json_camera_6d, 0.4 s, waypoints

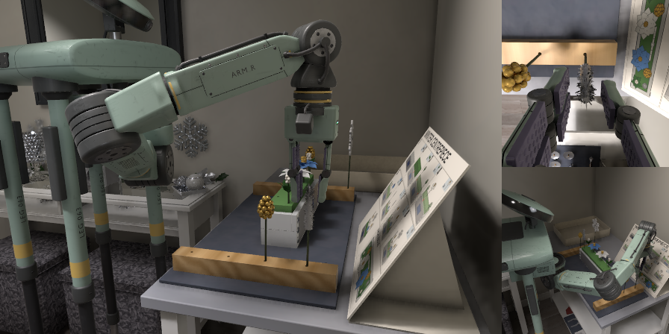R 103 41 675, 0 97 23, 95 7 -30, 30. Base. Camera 383, -3 -97 -22
{"arm": {"position": [0.103, 0.041, 0.675], "rotation": [0.309, -0.221, 0.925, 0.951, 0.068, -0.302], "gripper": 0.030}, "base": [0.000, 0.000, 0.000]}

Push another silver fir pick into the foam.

{"arm": {"position": [0.103, 0.047, 0.677], "rotation": [0.309, -0.222, 0.925, 0.951, 0.069, -0.301], "gripper": 0.000}, "base": [0.000, 0.000, 0.000]}
